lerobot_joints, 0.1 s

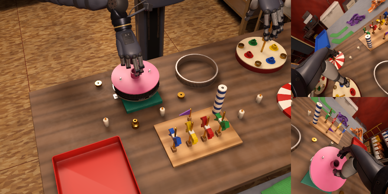R joints 116 72 -108 120 72 -68 53, 512 -307 126, 0 0 -100, 100 -1 0, 46, tips 15 16 124, 24 77 125, 7 77 125, -10 40 66, -22 39 59. L joints 97 26 -67 88 63 -97 54, 613 98 249, 0 0 -100, -100 0 0, 96, tips 15 12 123, 21 -106 124, 4 -106 125, -13 -107 122, -28 -104 102. Torso joints 618. Base. Camera 1233 -533 833, -61 22 -76, 36 93 -2
{"right_j1.pos": 116.4, "right_j2.pos": 71.7, "right_j3.pos": -108.2, "right_j4.pos": 119.7, "right_j5.pos": 71.8, "right_j6.pos": -67.9, "right_j7.pos": 52.8, "right_grip.pos": 48, "right_thumb_x.pos": 15.3, "right_thumb_y.pos": 16.5, "right_thumb_z.pos": 124.2, "right_index_x.pos": 23.6, "right_index_y.pos": 77.0, "right_index_z.pos": 125.0, "right_middle_x.pos": 6.6, "right_middle_y.pos": 77.2, "right_middle_z.pos": 125.4, "right_ring_x.pos": -9.6, "right_ring_y.pos": 39.9, "right_ring_z.pos": 65.9, "right_little_x.pos": -21.6, "right_little_y.pos": 39.3, "right_little_z.pos": 59.5, "left_j1.pos": 97.0, "left_j2.pos": 26.2, "left_j3.pos": -66.6, "left_j4.pos": 87.7, "left_j5.pos": 62.9, "left_j6.pos": -97.1, "left_j7.pos": 54.3, "left_grip.pos": 100, "left_thumb_x.pos": 15.1, "left_thumb_y.pos": 12.0, "left_thumb_z.pos": 123.1, "left_index_x.pos": 21.1, "left_index_y.pos": -105.7, "left_index_z.pos": 124.2, "left_middle_x.pos": 4.0, "left_middle_y.pos": -106.2, "left_middle_z.pos": 125.3, "left_ring_x.pos": -12.5, "left_ring_y.pos": -106.9, "left_ring_z.pos": 121.5, "left_little_x.pos": -28.1, "left_little_y.pos": -104.4, "left_little_z.pos": 102.2, "t1.pos": 617.8, "forward.pos": 0.0, "left.pos": 0.0, "turn_left.pos": 0.0}

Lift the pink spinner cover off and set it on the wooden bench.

{"right_j1.pos": 116.3, "right_j2.pos": 71.8, "right_j3.pos": -108.3, "right_j4.pos": 119.7, "right_j5.pos": 71.8, "right_j6.pos": -68.0, "right_j7.pos": 52.7, "right_grip.pos": 48, "right_thumb_x.pos": 15.4, "right_thumb_y.pos": 16.3, "right_thumb_z.pos": 124.2, "right_index_x.pos": 23.6, "right_index_y.pos": 77.1, "right_index_z.pos": 124.9, "right_middle_x.pos": 6.6, "right_middle_y.pos": 77.4, "right_middle_z.pos": 124.7, "right_ring_x.pos": -9.7, "right_ring_y.pos": 39.8, "right_ring_z.pos": 65.6, "right_little_x.pos": -21.1, "right_little_y.pos": 39.5, "right_little_z.pos": 59.1, "left_j1.pos": 97.0, "left_j2.pos": 26.1, "left_j3.pos": -66.6, "left_j4.pos": 87.7, "left_j5.pos": 62.9, "left_j6.pos": -97.2, "left_j7.pos": 54.3, "left_grip.pos": 100, "left_thumb_x.pos": 15.1, "left_thumb_y.pos": 12.0, "left_thumb_z.pos": 123.1, "left_index_x.pos": 21.1, "left_index_y.pos": -105.7, "left_index_z.pos": 124.2, "left_middle_x.pos": 4.0, "left_middle_y.pos": -106.2, "left_middle_z.pos": 125.3, "left_ring_x.pos": -12.5, "left_ring_y.pos": -106.9, "left_ring_z.pos": 121.5, "left_little_x.pos": -28.1, "left_little_y.pos": -104.4, "left_little_z.pos": 102.2, "t1.pos": 617.8, "forward.pos": 0.0, "left.pos": 0.0, "turn_left.pos": 0.0}
